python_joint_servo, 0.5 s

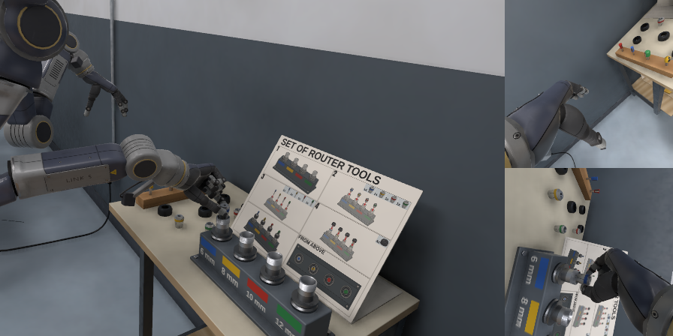R joints -17 -23 30 117 30 -38 -86, 433 -294 145, 60 -50 -62, 64 77 0, 8, tips 15 32 124, 15 65 125, 7 45 62, -10 43 56, -22 42 50. L joints 19 15 24 120 25 -109 -41, 383 339 219, 0 0 -100, -98 19 0, 96, tips 15 12 123, 21 -106 124, 4 -106 125, -13 -107 122, -28 -104 102. Torso joints 680. Base. Camera -28 -929 529, 61 72 -34, 78 -61 11
right.servo_j([-0.295, -0.405, 0.515, 2.044, 0.525, -0.666, -1.503])
right.gripper.move(0.008)
right.move_thumb(0.015, 0.032, 0.124)
right.move_index(0.015, 0.065, 0.125)
right.move_middle(0.007, 0.045, 0.062)
right.move_ring(-0.010, 0.043, 0.056)
right.move_little(-0.022, 0.042, 0.050)
left.servo_j([0.336, 0.260, 0.417, 2.094, 0.436, -1.901, -0.718])
left.gripper.move(0.096)
left.move_thumb(0.015, 0.012, 0.123)
left.move_index(0.021, -0.106, 0.124)
left.move_middle(0.004, -0.106, 0.125)
left.move_ring(-0.013, -0.107, 0.122)
left.move_little(-0.028, -0.104, 0.102)
torso.move(0.680)
base.move(0.000, 0.000, 0.000)

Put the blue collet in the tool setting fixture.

right.servo_j([-0.304, -0.421, 0.507, 2.000, 0.544, -0.608, -1.525])
right.gripper.move(0.000)
right.move_thumb(0.016, 0.045, 0.120)
right.move_index(0.017, 0.051, 0.121)
right.move_ring(-0.011, 0.043, 0.055)
